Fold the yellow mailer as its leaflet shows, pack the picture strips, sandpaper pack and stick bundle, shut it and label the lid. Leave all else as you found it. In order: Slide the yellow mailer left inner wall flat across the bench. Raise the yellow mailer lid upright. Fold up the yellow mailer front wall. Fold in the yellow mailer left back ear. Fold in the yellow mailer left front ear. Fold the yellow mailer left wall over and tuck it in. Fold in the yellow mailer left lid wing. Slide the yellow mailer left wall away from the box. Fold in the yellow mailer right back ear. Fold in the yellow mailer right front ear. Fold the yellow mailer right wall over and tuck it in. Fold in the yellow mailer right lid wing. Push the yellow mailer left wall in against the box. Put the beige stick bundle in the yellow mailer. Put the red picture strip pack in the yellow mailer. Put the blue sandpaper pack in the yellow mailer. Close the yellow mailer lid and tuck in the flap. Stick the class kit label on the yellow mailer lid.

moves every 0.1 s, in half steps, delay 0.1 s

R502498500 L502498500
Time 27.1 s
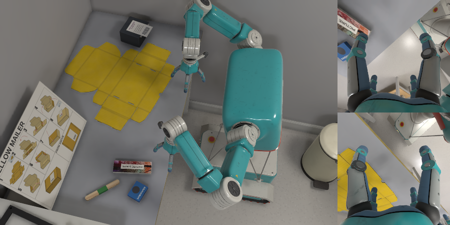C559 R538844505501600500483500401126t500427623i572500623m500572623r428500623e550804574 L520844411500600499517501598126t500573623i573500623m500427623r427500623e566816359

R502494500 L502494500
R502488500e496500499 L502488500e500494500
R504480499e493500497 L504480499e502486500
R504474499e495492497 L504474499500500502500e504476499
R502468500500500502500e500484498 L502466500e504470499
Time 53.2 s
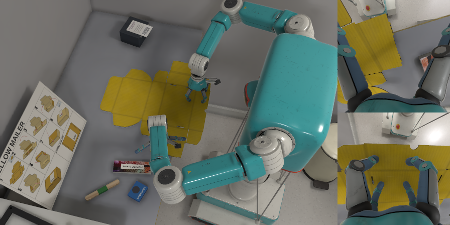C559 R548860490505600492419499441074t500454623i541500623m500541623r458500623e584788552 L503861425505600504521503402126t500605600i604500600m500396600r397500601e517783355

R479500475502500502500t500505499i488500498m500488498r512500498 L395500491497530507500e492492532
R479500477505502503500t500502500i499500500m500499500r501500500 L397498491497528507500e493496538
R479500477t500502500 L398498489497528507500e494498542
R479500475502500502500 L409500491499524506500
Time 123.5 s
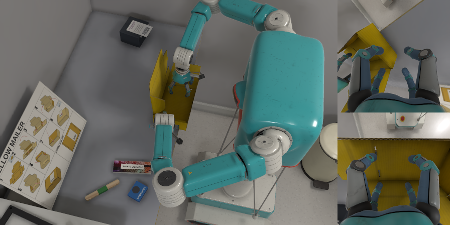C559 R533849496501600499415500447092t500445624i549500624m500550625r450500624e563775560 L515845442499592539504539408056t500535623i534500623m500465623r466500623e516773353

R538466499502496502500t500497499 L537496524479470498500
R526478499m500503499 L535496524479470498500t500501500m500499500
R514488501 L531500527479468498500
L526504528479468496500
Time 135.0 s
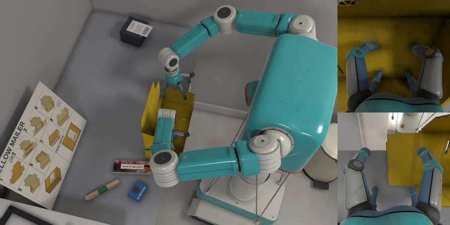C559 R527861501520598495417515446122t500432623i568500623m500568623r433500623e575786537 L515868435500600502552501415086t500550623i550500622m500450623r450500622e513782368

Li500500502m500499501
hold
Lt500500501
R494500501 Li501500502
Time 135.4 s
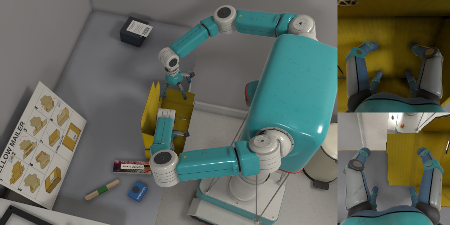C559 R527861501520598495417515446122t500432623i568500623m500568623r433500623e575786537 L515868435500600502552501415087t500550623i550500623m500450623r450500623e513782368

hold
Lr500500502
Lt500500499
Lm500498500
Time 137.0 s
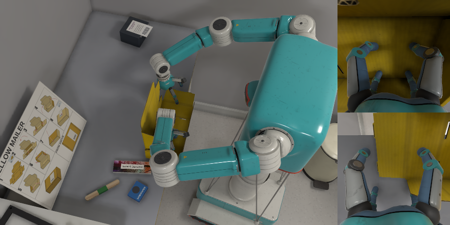C559 R519863496520598499418516446122t500432623i568500623m500568623r433500623e570788524 L515868435500600501552501415087t500550623i550500623m500450623r450500623e513782368

R545508467499494518500
R533510457498492521500
R517506448499492518500
R499504441500490512500
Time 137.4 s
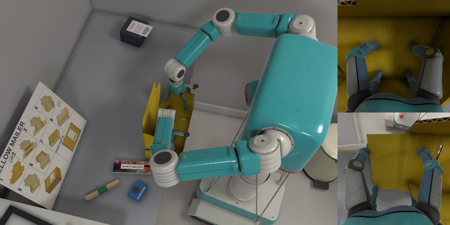C559 R528865489507600499418505442122t500432623i568500623m500568623r433500623e574787535 L515868435500600501552501415087t500550623i550500623m500450623r450500623e513782368

R485502434501490506500
R476500437501492504500 Lr499500501
R474498446500494502500
R472498460 Li504500502
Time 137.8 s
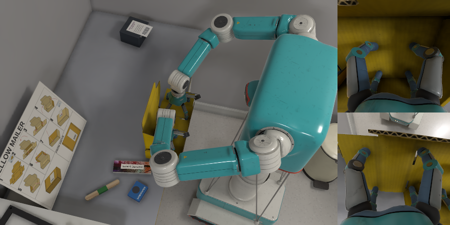C559 R526866476500600500422500437121t500432623i568500623m500566624r433500623e571788526 L515868435500600502552501415087t500550623i550500623m500450623r450500623e513782368

R474500472m500502500 Lr499500502
R483500487
R495498497m500503499
R508498511 Li504500501r499500501
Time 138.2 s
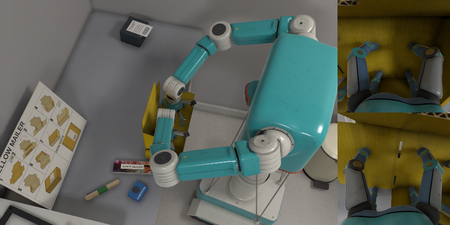C559 R521866470500600500423500436121t500432623i568500623m500567624r433500623e569789518 L515868435500600501552501415087t500550623i550500623m500450623r450500623e513782368

R519498523
R524500542500502500500e512492551
R528500560500504500500e518490564
R526498574500504498500e526490572
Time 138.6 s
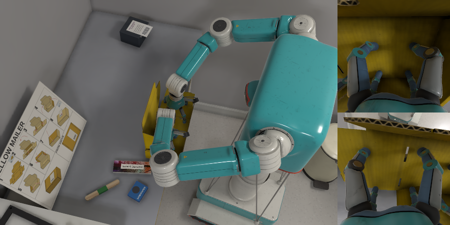C559 R525866474499600500423500437123t500432623i568500623m500569623r433500623e571788524 L515868435500600501552501415087t500550623i550500623m500450623r450500623e513782368

R524496585m500499500e532490575
R524492585e534486571 Li505500501
R524488573500496500500 Li505500500
R530490551500494500500
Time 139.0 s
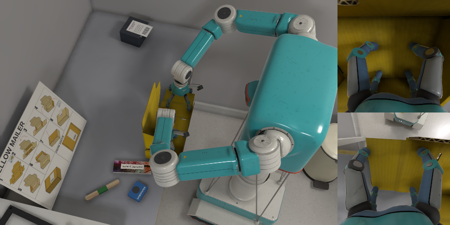C559 R531865494500600500422500438122t500432623i568500623m500568623r433500623e579785543 L515868435501600501552501415087t500550623i550500623m500450623r450500623e513782368

R538494531500494500500
R555498512500492500500
R573500497500490498500
R587500486500490498500
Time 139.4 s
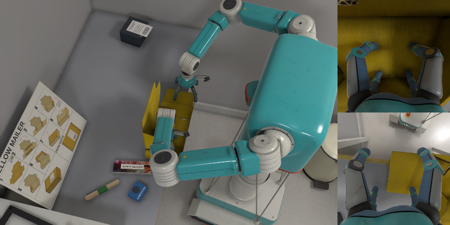C559 R539864499499600500425499434122t500432623i568500623m500568623r433500623e583784550 L515868435500600501552501415087t500550623i550500623m500450623r450500623e513782368

R594500482500490500500 Lr498500500
R586500482500490500500e520500521
R568500483502492498500 Li505500501
R543502480502494498500
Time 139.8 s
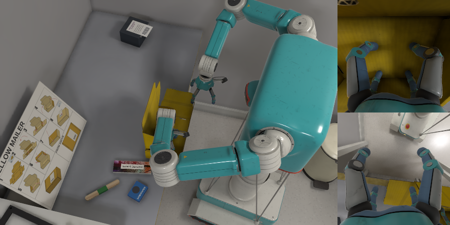C559 R559864496499600499430499429122t500432623i568500623m500568623r433500623e589784556 L515868435500600501552501415087t500550623i550500623m500450623r450500623e513782368

R518504476502496500500
R499506474504498499500 Lr498500501
R485504474506500497500
R469502486504500497500
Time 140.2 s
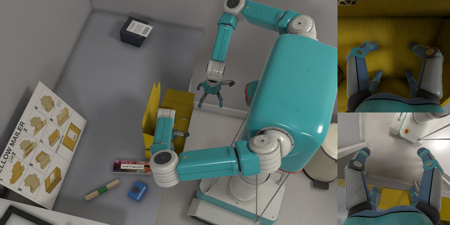C559 R564865491500600502432502426122t500432623i568500623m500568623r433500623e586786552 L515868435500600502552501415087t500550623i550500623m500450623r450500623e513782368

R457500498500496500500
R450498507500488500500
R445498508500480500500
R439498501500472498500
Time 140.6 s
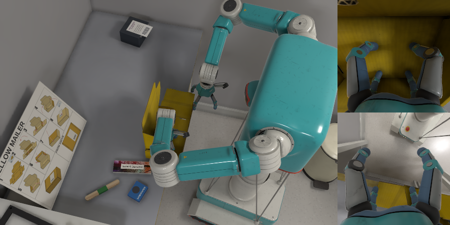C559 R557865490501600503436503424122t500432623i568500623m500568623r433500623e583786550 L515868435500600501552501415087t500550623i550500623m500450623r450500623e513782368

R437498491500466498500
R442498482500464500500m500501500 Lr497500501
R452498474500464500500m500502500
R459498467500464500500
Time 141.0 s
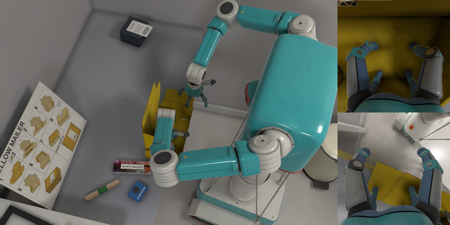C559 R544865489501600503456503411120t500432623i568500623m500566623r433500623e578784543 L515868435500600501552501415087t500550623i550500623m500450623r450500623e513782368

R464500462498464498500m500503499
R468502459496466499500
R472502458496470501500m500503499
R482500459496478503500 Li506500502
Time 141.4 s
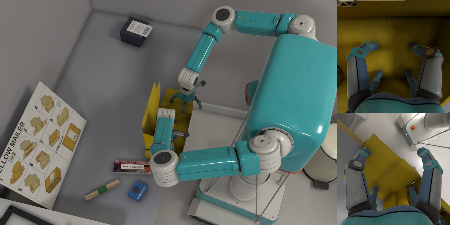C559 R536866481501600502481502402121t500432623i568500623m500567624r433500623e574785534 L515868435500600501552501415087t500550623i550500623m500450623r450500623e513782368

R493500461498488500500e489498472
R502500465498494500500m500503499 Lr497500502
R507500470m500503499
R507500482
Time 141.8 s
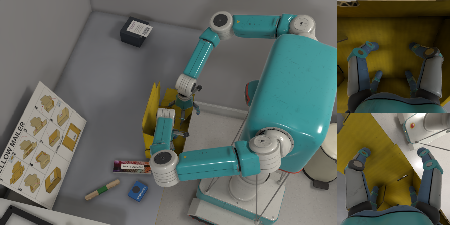C559 R534866472500600500492500400122t500432623i568500623m500568623r433500623e571785528 L515868435501600502552501415087t500550623i550500624m500450623r450500623e513782368

Rm500502499 Li506500500r497500501
hold
hold
Lr496500500
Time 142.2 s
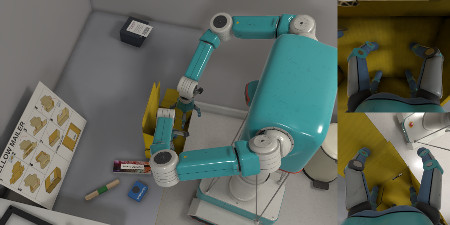C559 R535866470500600499492499400123t500432623i568500623m500569623r433500623e571785527 L515868435500600501552501415087t500550623i550500624m500450623r450500624e513782368

Li507500500
R500498500m500500499
R498498502m500499500
R494498513
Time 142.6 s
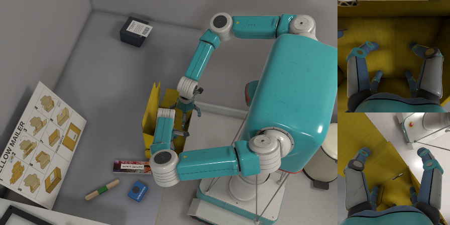C559 R535866470500600499492499400123t500432623i568500623m500569623r433500623e571785527 L515868435500600501552501415087t500550623i550500623m500450623r450500623e513782368

R491498528
R495498538502504500500
R502498542502510500500m500500501
R513498548504518499500
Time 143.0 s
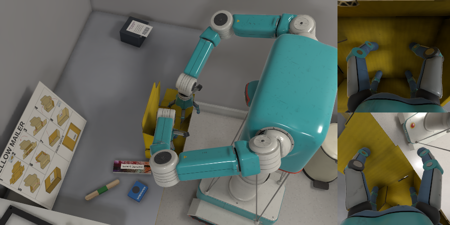C559 R534866475500600500491500400123t500432623i568500623m500568623r433500623e572785530 L515868435500600501552501415087t500550623i550500623m500450623r450500623e513782368

R522496553504524499500
R527496546502526498500m500499500
R527496538500528498500
R525496524496530499500
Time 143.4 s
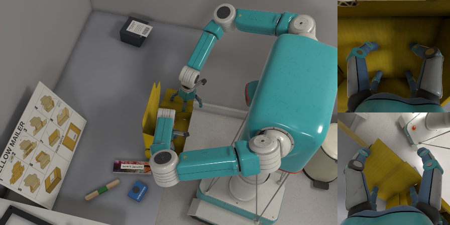C559 R538865485501600502475502403123t500432623i568500623m500568623r433500623e576784539 L515868435500600501552501415087t500550623i550500623m500450623r450500623e513782368

R527496513491532498500e523500534
R528496509487532498500e522500532
R529496511487534498500
R529496511487534498500
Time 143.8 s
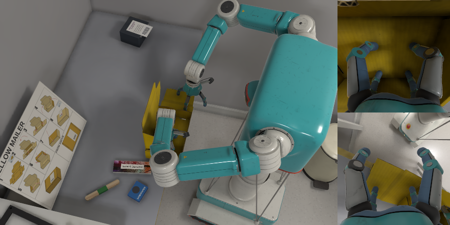C559 R545865489502600496453497412122t500432623i568500623m500567623r433500623e580784547 L515868435500600501552501415087t500550623i550500623m500450623r450500623e513782368

R530498509489534498500
R528498509489534498500 Li508500501
R529496511487536498500 Lr496500501
R530496511487536498500
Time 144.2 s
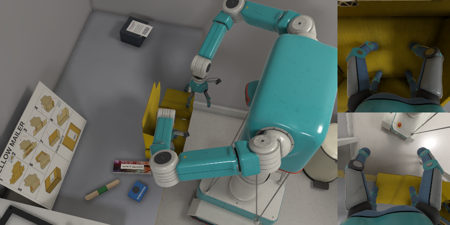C559 R551864491501599487432491427122t500432623i568500623m500567623r433500623e587785554 L515868435500600501552501415087t500550623i550500623m500450623r450500623e513782368

R530496511489534498500
R530496509489534498500 Lr495500500
R528496509487532498500 Li508500500
R524498508490526500500
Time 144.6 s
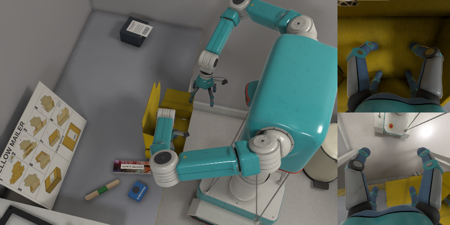C559 R558864493497598479415487449122t500432623i568500623m500567623r433500623e596787561 L515868435500600501552501415087t500550623i550500623m500450623r450500623e513782368

R515498505494520499500
R509498502
hold
R500498500500500500500
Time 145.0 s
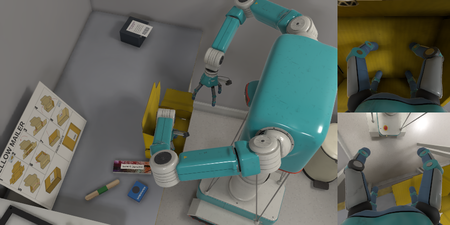C559 R562863494495597475408485463122t500432623i568500623m500567623r433500623e602789565 L515868435500600502552501415087t500550623i550500623m500450623r450500623e513782368

hold
Lr495500501
R498500500498500500500t500496500i504500500m500505500r495500500
R504502499494506499500t500495500i505500500
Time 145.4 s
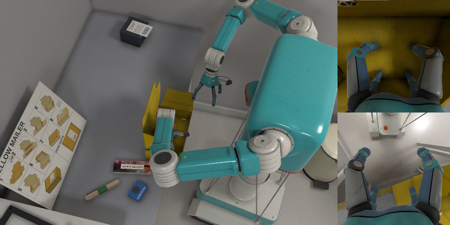C559 R562863494494597475408485464122t500432623i568500623m500567623r433500623e602789565 L515868435500600502552501415087t500550623i550500623m500450623r450500623e513782368

R512506498487510498500
R519510494479516496500
R523512494475522495500
R525512493471524495500
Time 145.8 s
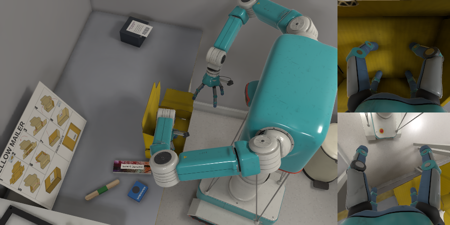C559 R564865493494594466405484472126t500427623i573500623m500573623r427500623e607791567 L515868435500600501552501415087t500550623i550500623m500450623r450500623e513782368

R525514493471522497500
R521518494469520498500
R517522493467516498500 Lr494500501
R509530496465510500500
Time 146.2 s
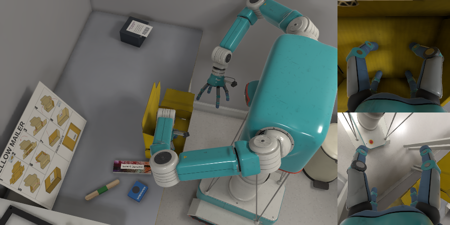C559 R570868491489585448402483492126t500427623i573500623m500573623r427500623e618796570 L515868435500600501552501415087t500550623i550500623m500450623r450500623e513782368

R500538498466506504500 Li509500501
R494542501467504508500
R490540502467500508500
R484530501475500507500e521550474
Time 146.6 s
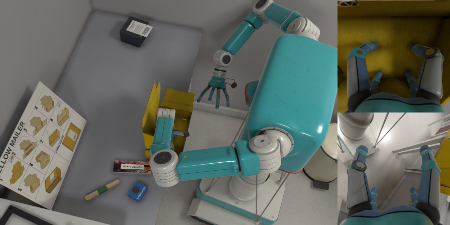C559 R570876490483566427402479504126t500427623i573500623m500573623r427500623e629807567 L515868435500600501552501415087t500550623i550500623m500450623r450500623e513782368

R476518501483500505500
R462508503493500503500
R452500507 Li509500500
R456492506500500500500 Lr494500500
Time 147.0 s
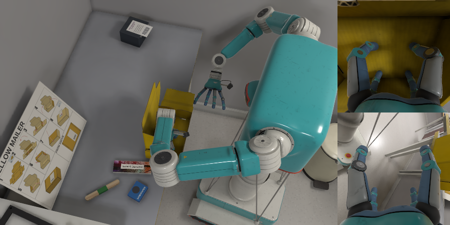C559 R565880491481557420403477506126t500427623i573500623m500573623r427500623e629812564 L515868435500600501552501415087t500550623i550500623m500450623r450500623e513782368

R470482504
R486462501 Li509500500
R493442497504500499500
R496426491512500498500e474434535
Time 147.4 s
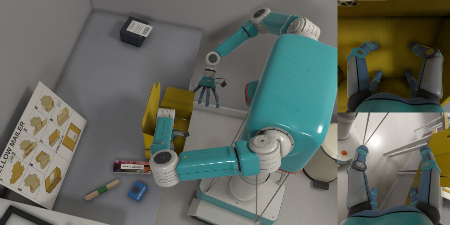C559 R559876491481557420403477506126t500427623i573500623m500572623r427500623e625811563 L515868435500600501552501415087t500550623i550500623m500450623r450500623e513782368

R494420481519500494500m500501500
R492422471527500493500
R491428461531500492500
R490438455533500492500
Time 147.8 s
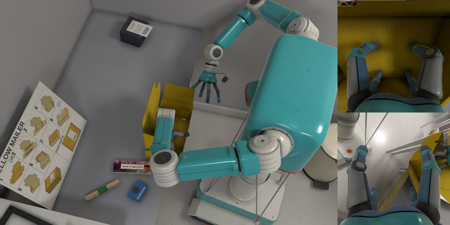C559 R558860488483568429402479503126t500427623i573500623m500572624r427500623e615794570 L515868435500600501552501415087t500550623i550500623m500450623r450500623e513782368

R486446450535500489500m500501499 Li510500500
R486458446537500489500
R485464442537500491500
R485474442533500494500
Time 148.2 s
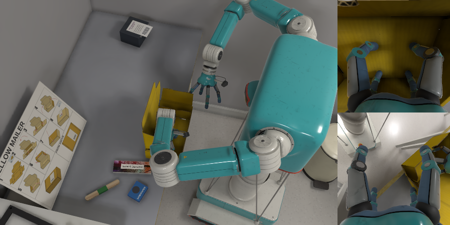C559 R556849478489585449401486498126t500427623i573500623m500573623r427500623e596781564 L515868435500600501552501415087t500550623i550500623m500450623r450500623e513782368

R485482444529500492500 Lr493500500
R487492452521500494500
R491498465513500495500
R496498491508500499500
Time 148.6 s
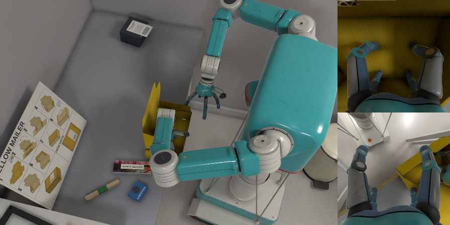C559 R553846466493595469400491496126t500427623i573500623m500572623r427500623e580777549 L515868435500600501552501415087t500550623i550500623m500450623r450500623e513782368

R503498514506498499500
R507500539509498496500
R511506557513498495500
R514512563515500495500e517482525
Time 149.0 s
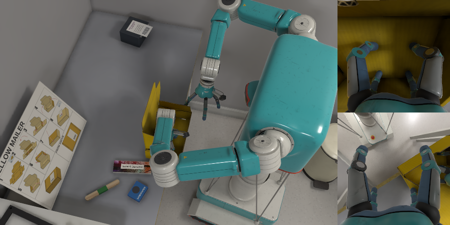C559 R554845469494597476400493495126t500427623i573500623m500573623r427500623e579775548 L515868435500600502552501415087t500550623i550500623m500450623r450500623e513782368

R516522564513500495500
R513532561509500496500 Lr494500501
R512538553
R507530537502500500500
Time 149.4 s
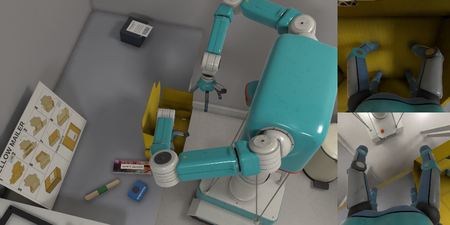C559 R557851484497599486400496495126t500427623i573500623m500573623r427500623e585774555 L515868435500600501552501415087t500550623i550500623m500450623r450500623e513782368

R504520524m500499501
R502510512
hold
hold
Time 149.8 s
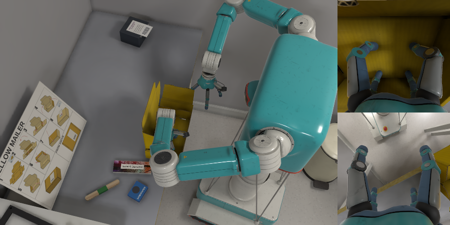C559 R558855489497599486400496495126t500427623i573500623m500573623r427500623e587776557 L515868435500600501552501415087t500550623i550500623m500450623r450500623e513782368

hold
R500494510t500509500i491500500m500492500r508500500
R502490524500498500500t500512500i488500500m500488500r512500500
R500488531498496500500t500511499i489500499r511500499 Li510500500
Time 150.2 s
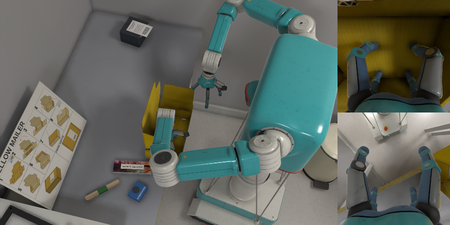C559 R559855490497599486400496494122t500432624i568500624m500568624r432500624e588775558 L514868435500600501552501415087t500550623i550500623m500450623r450500623e513782368

R491488530498494502500t500508499i490500499m500491499r510500499
R480492526498490502500t500506500i489500500m500490500r511500500
R471496520498486502500t500506500i488500500m500490499r512500500
R466498516497484505500t500505500i488500500m500489500r512500500
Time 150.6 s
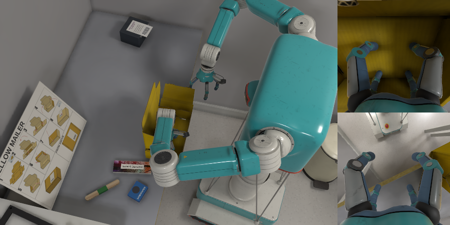C559 R556853496496599485401495488098t500443623i554500623m500555624r446500623e591772562 L514868435500600501552501415087t500550623i550500623m500450623r450500623e513782368

R464498517497484505500t500506500i495500500m500490500r505500500
R464500517497484505500t500507500i495500500m500495500r505500500
R464500515497484505500t500508500m500496500
R466500516496484503500t500501500i492500499m500494499r508500499e495496497
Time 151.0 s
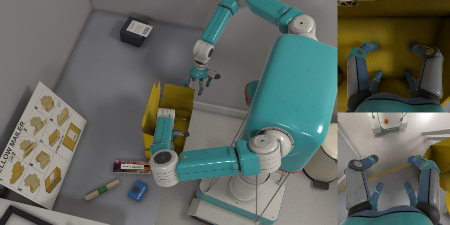C559 R548853500495598482403491476081t500451623i546500623m500545623r455500623e591772562 L514868435500600501552501415087t500550623i550500623m500450623r450500623e513782368

R464498517496482503500t500511499i477500496m500478496r522500496
R464498517497482505500t500501500i499500500m500499500r501500500 Lr493500500
R466500516497484505500t500502500i506500501m500506501r494500501 Li511500500
R466500516499484504500
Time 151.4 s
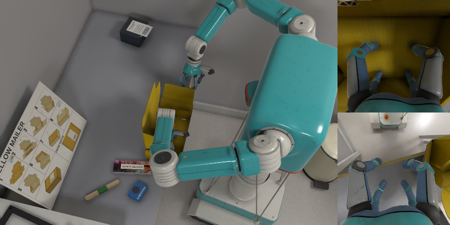C559 R541853503495597478408487464065t500457623i535500622m500535622r465500622e591772561 L514868435500600501552501415087t500550623i550500623m500450623r450500623e513782368

R464498515499484504500
R464498515497484505500m500502500
R466498513497484505500
R470494502495488505500i501500500r499500500
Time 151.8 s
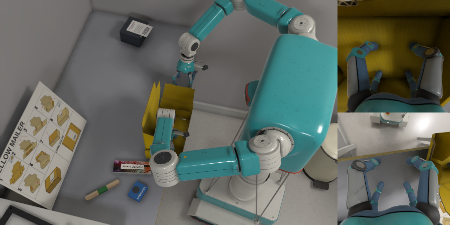C559 R533853506494597475414483452074t500456623i543500623m500544623r457500623e589774559 L514868435500600501552501415087t500550623i550500623m500450623r450500623e513782368

R475490488494492503500
R483486473494496501500
R487480462494498501500
R487472454500500502500
